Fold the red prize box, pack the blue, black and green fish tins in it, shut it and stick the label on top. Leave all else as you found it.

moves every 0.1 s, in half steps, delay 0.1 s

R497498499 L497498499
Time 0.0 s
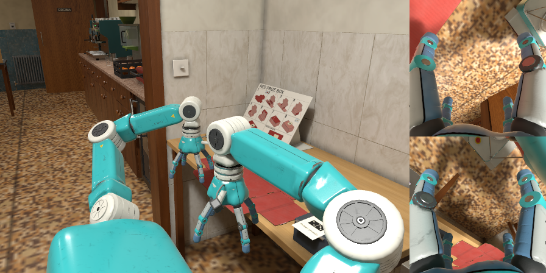C520 R510607401499600500455499590126t500427623i572500623m500572623r428500623e550568342 L486618497499600500546500411126t500573623i573500623m500427623r427500623e418589497

R497496499 L497494499
R497490499e501500504 L497488499e500494500
R497480499e503498507 L499480498e500486500
R497474499e503492507 L499474498e497476499
R497468499e502484506 L497468499e497468497
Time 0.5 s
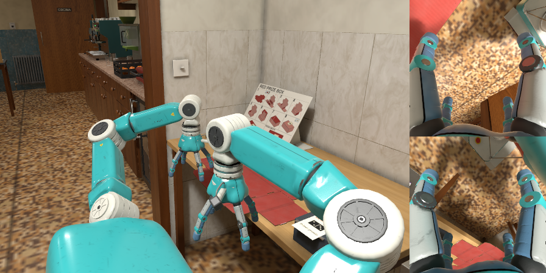C520 R509603401499600500455500589126t500427623i572500623m500572623r428500623e550567343 L486615497499600500546500411126t500573623i573500623m500427623r427500623e418586497

R499462498501500497500e500478504 L497460499e497462497
R497454499e497472503 L497454499e497458497
R497448499e494468502 L497448499501500497500e499456498
R498444501e494464500 L499446498e499456498
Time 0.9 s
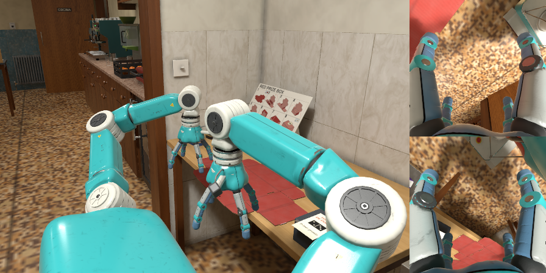C520 R509594401500600501455500589126t500427623i572500623m500572623r428500623e549561344 L485605497500600500545500411126t500573623i573500623m500427623r427500623e418578496

R500448500e494464500 L499448498500500500500e501454497
R499456498e496466500 L500456500e501456497
R497458499e497466499 L498458501e499460498
R497456499e496464500 L497456499e499458498
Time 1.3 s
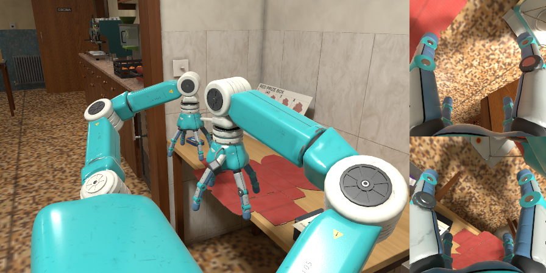C520 R509585401500600500455500589126t500427623i572500623m500572623r428500623e548553344 L485597497500600500545500411126t500573623i573500623m500427623r427500623e418568496

R498456501e496464500 L497456499e499458498
R500458500e497466499 L500458500e499458498
R500456500e497466499 L500458500e499458498
R497456499e497464499 L499456498e499458498
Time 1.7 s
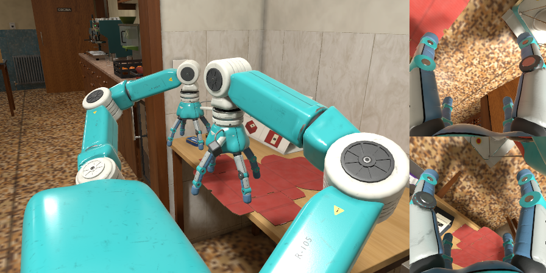C520 R509575401500600500455500590126t500427623i572500623m500572623r428500623e547545344 L485587497500600500546500411126t500573623i573500623m500427623r427500623e418559495

R497454499e497462499 L499454498e500458500
R499454498e497462499 L498452501e500458500
R500454500e497462499 L498454501e499458498
R500458500e497464499 L499458498e499460498
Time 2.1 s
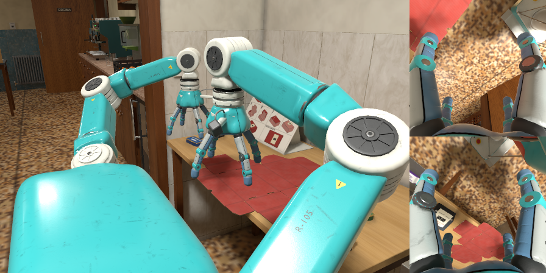C520 R509567401500600500455500590126t500427623i572500623m500572623r428500623e546537344 L485578497500600500546500411126t500573623i573500623m500427623r427500623e418550495

R497460499e497466499 L499460498e500462500
R497458499e498466501 L500458500e500462500
R498454501e498464501 L500454500e500460500
R500456500e499462498 L497456499e500458500
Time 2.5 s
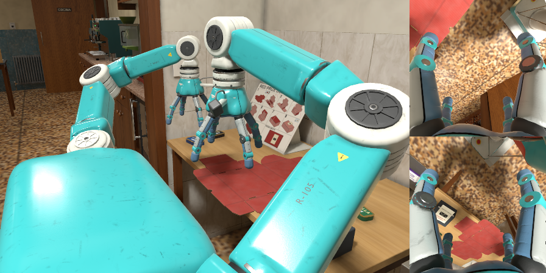C520 R509557401500600500455500589126t500427623i572500623m500572623r428500623e546529344 L486568497500600500546500411126t500573623i573500623m500427623r427500623e418541495

R500454500e499460498 L497454499e500458500
R499454498e498462501 L499454498e502458499
R497456499e498464501 L500456500e502460499
R497458499501500502500e498466501 L500458500e503462501
